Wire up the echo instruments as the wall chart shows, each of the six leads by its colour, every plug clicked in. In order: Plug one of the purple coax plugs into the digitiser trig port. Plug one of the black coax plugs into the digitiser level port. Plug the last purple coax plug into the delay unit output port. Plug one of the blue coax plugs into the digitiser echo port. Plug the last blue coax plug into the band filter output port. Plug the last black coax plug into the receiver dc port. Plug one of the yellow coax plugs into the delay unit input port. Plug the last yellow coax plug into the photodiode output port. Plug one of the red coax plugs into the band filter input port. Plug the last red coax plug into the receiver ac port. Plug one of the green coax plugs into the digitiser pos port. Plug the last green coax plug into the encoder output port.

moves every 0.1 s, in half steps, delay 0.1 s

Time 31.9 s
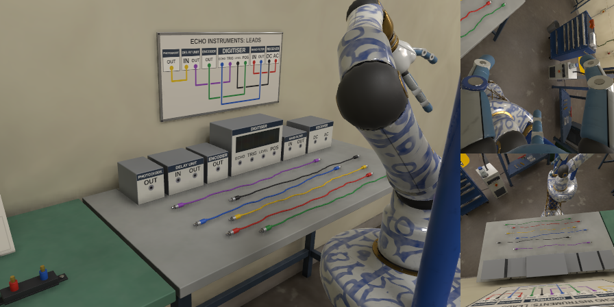C519 R612536487567563538568467435142t500418647i571541647m429541647e552524389

hold
R500498500t500506500i495497500m505497500
R500494500t500512500i490494500m510494500
Rt500511500i490494500m510494500
Rt500509499i491495499m509495499
Rt500506500i491495500m509495500
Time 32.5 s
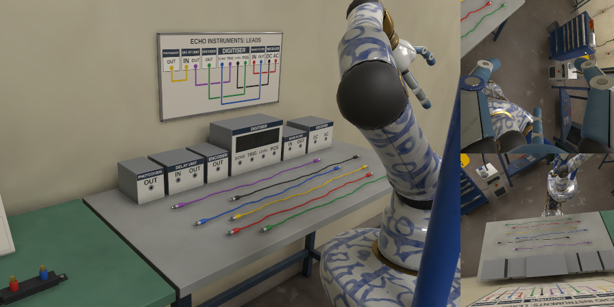C519 R612535487567563538568467435124t500430647i560535647m440535647e552524389

Rt500505500i490495500m510495500
Rt500506500i490494500m510494500
Rt500507500i490494500m510494500
Rt500508500i490494500m510494500 B502496501
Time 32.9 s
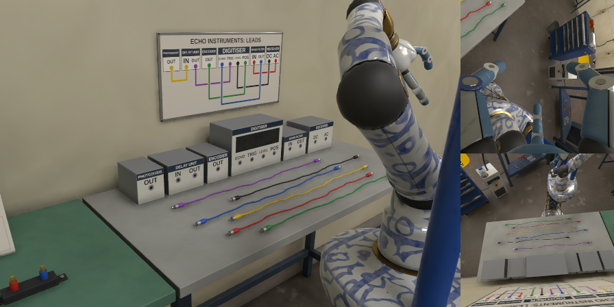C519 R612535487567563538568467435101t500438647i549528647m451528647e552524389

Rt500508500i490494500m510494500 B505487503
Rt500508500i490494500m510494500 B510476505
Rt500508500i490494500m510494500 B515465506
Rt500509500i489494500m511494500 B518456508
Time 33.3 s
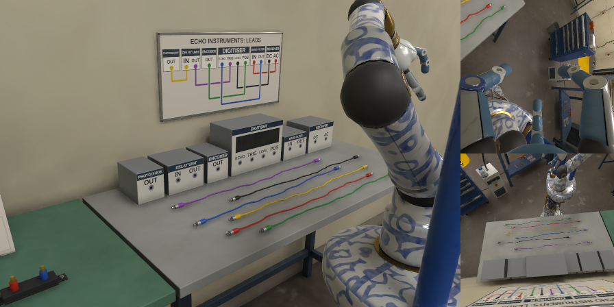C519 R616535493567563539569467436077t500447647i537522647m463522647e558524397

Rt500510500i489494500m511494500 B521449510
Rt500512500i489494500m511494500 B523444511
Rt500512500i490494500m510494500 B524443512
Rt500512500i495497500m505497500 B525443512
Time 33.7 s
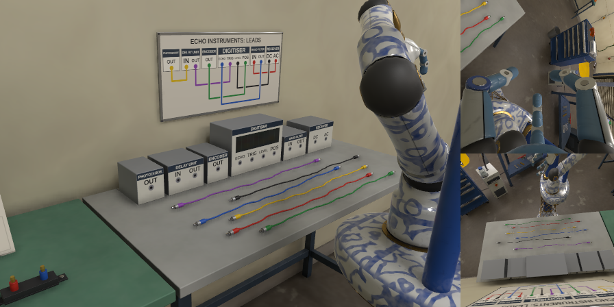C519 R627535515566563541571467438049t500460647i525515647m475515647e572524417

Rt500513500i496498500m504498500 B524444511
Rt500504500i497498499m503498499 B521449509
Rt500506498i490494496m510494496 B517458508
Rt500503500i500499500m500499500 B513468507
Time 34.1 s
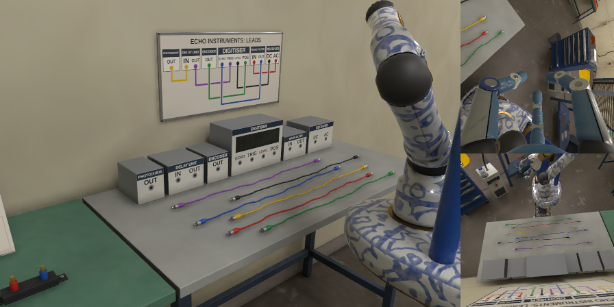C519 R638535537564563543573467440033t500472647i519511647m481511647e585524436

Rt500505499i497498499m503498499 B509478504
Rt500499501i505503502m495503502 B505489502
Rt500501500i503502501m497502501
hold
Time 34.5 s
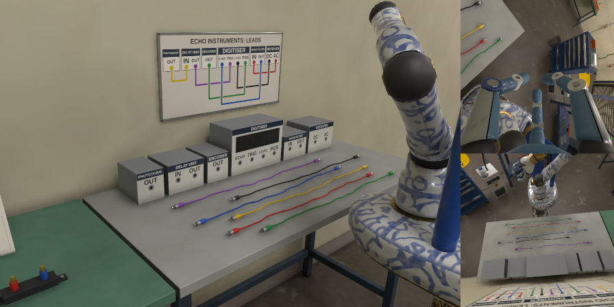C519 R641535544564563544573467441028t500475646i518510646m482510646e588524441

Rt500502500
hold
hold
hold
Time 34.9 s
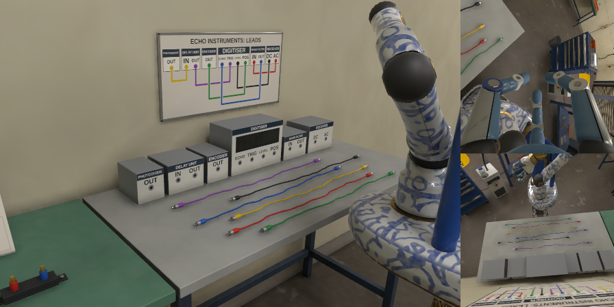C519 R640535544564563544573467441029t500477646i520511647m480511647e588524441

hold
hold
R500502502
R503506512500498504500
R507512526498494508500
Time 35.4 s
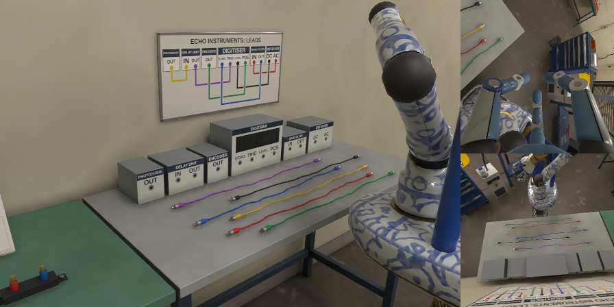C519 R641536545563564544574468441029t500477646i520511647m480511647e589523442

R512520538498490510500
R512528549499486514500
R513536561499484520500e534454532
R511546576501482526500e542446542
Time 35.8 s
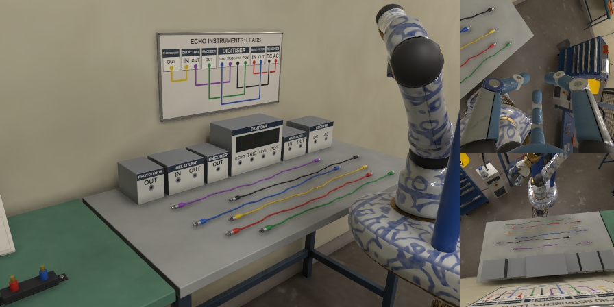C519 R643542556551571548582475449029t500477646i520511647m480511647e595514447

R504552586507482532500e552442548
R489552599514482537500
R469546614522486545500
R442532631533490555500
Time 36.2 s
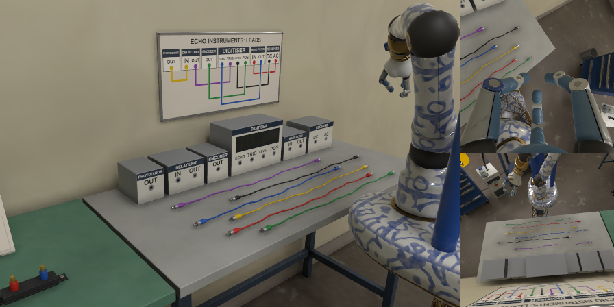C519 R639553578524577560591504458030t500477646i520511647m480511647e608501461

R414512642541498568500
R393492649546510580500
R385480649546524592500
R390482639539536598500
